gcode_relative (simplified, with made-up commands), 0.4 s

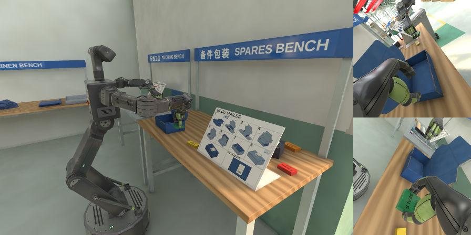R 437 -312 135, 1 4 -100, 21 98 4, 52, tips 15 12 124, 24 79 125, 7 79 125, -10 43 56, -22 41 51. L 472 123 185, 3 -19 -98, -14 97 -19, 43, tips 15 -18 124, 24 -76 125, 6 -76 125, -10 -40 66, -21 -39 60. Base. Camera -119 -1263 543, 47 83 -31, 86 -50 -3

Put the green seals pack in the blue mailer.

T1 G91 G1 X28.9 Y91.7 Z1.6 A0.1 B0.2 C2.9 S37.8
T2 G91 G1 X-0.2 Y0.3 Z0.0 A0.0 B0.0 C0.0 S43.5
